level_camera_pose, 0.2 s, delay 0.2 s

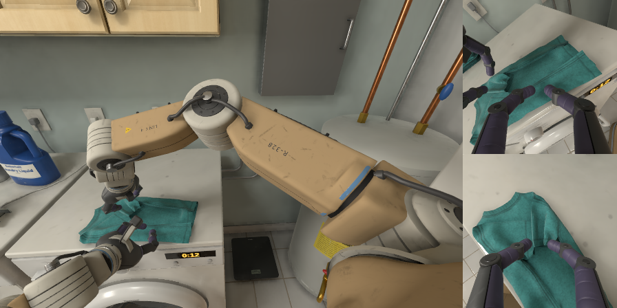R -324 424 404, -36 86 37, 59 -10 80, 23, tips 0 -20 146, 0 20 147. L -227 439 317, 5 56 82, 86 40 -33, 13, tips 0 15 146, 0 -15 147. Base. Head -45 31. Camera 498, 0 52 85, 100 0 0
R419606351464586537559490580023t500500500i500500500 L443610329505556582586540467013t500500500i500500500 B500500500 E500500

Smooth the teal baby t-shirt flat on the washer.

R419607351465585538557487581023i500500501
